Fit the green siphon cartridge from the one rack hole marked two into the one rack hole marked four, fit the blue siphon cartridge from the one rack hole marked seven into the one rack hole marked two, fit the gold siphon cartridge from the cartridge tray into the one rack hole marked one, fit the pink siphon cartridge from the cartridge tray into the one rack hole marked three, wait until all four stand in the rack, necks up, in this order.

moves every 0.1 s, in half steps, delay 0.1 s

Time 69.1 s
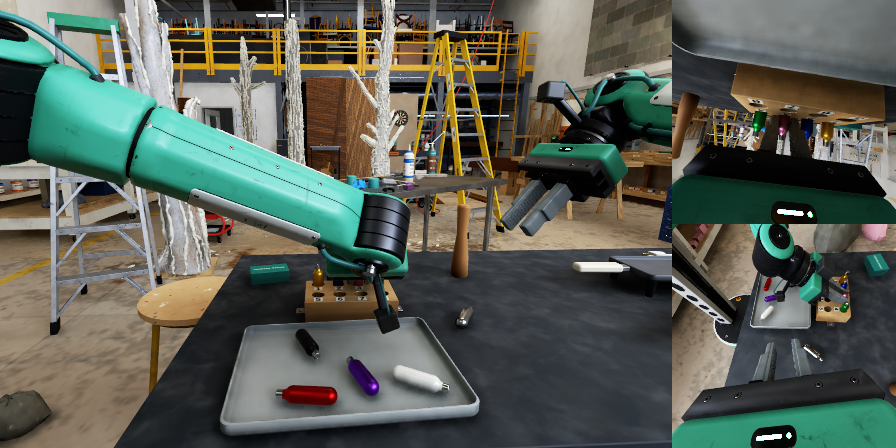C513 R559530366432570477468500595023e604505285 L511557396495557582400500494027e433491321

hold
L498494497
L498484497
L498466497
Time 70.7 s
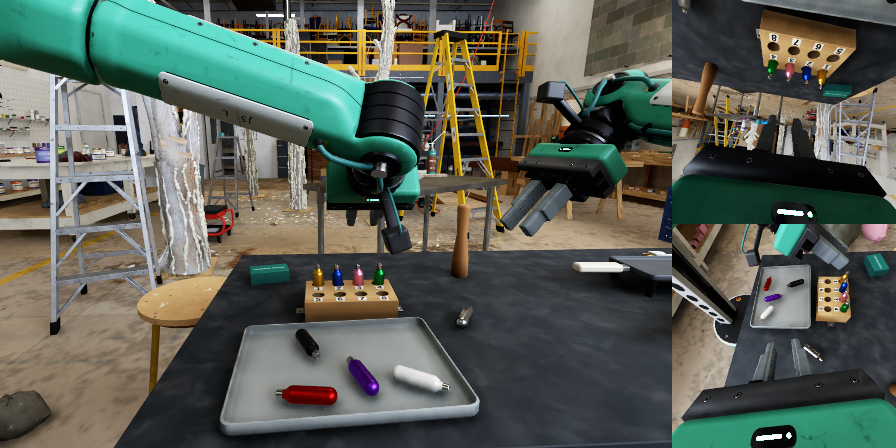C513 R559530366432570477468500595023e604504285 L512530386495558581400499494023e427472322

hold
hold
hold
hold
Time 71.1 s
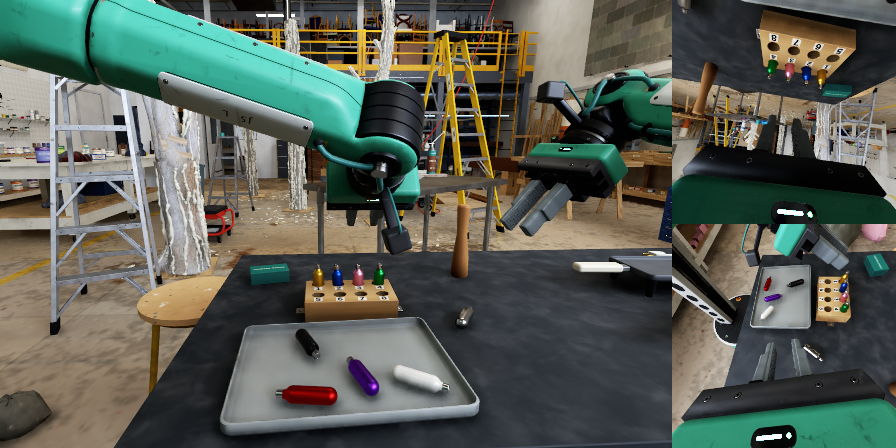C513 R559530366432570477468500595023e604504285 L512530386495558581400499494023e427472322

hold
hold
hold
hold
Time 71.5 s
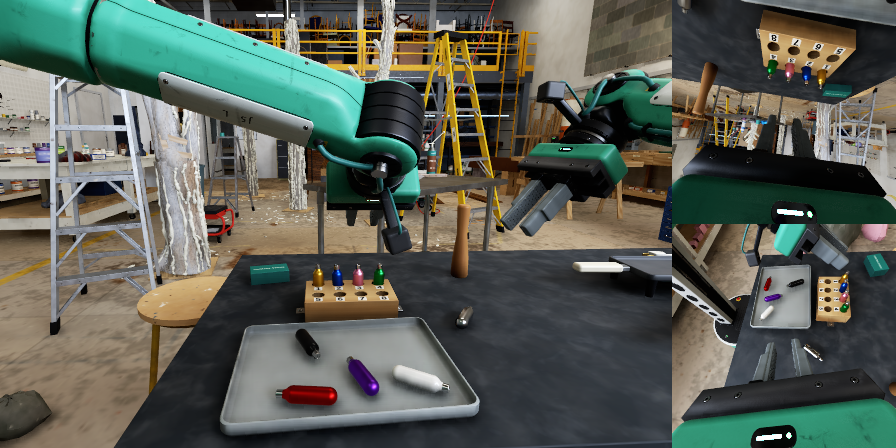C513 R559530366432570477468500595023e604504285 L512530386495558581400499494023e427472322

hold
hold
hold
hold
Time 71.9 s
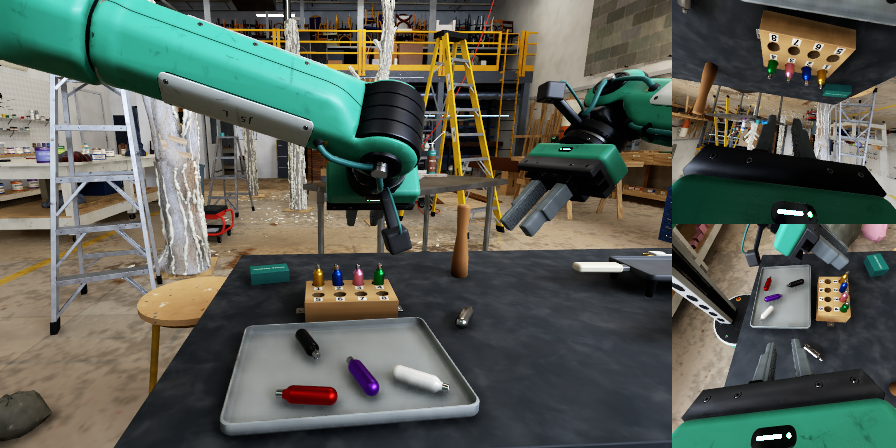C513 R559530366432570477468500595023e604504285 L512530386495558581400499494023e427472322

done
